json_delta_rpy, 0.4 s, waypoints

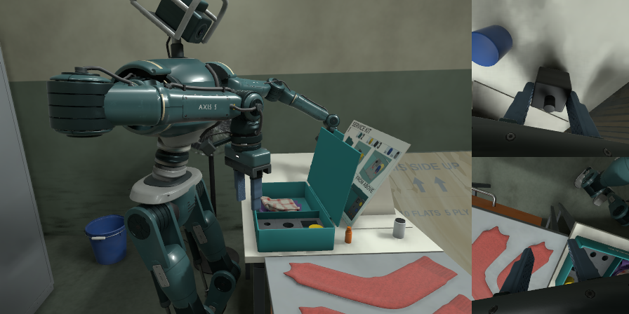R 330 -263 1023, 1 2 -100, -79 62 0, 49. L 489 538 859, 14 -17 -98, 78 63 0, 46. Base. Camera 523 -866 1309, -33 90 -28, 94 33 -3

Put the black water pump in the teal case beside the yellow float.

{"right": {"position": {"x": 0.0, "y": -0.1, "z": -0.5}, "rotation": {"roll": -0.3, "pitch": 0.2, "yaw": 0.0}}, "left": {"position": {"x": 0.1, "y": -0.2, "z": 29.9}, "rotation": {"roll": 0.0, "pitch": 0.0, "yaw": -0.6}, "grip": 0.36}, "base": {"forward": 0.2, "left": 0.3, "turn_left": -0.1}}
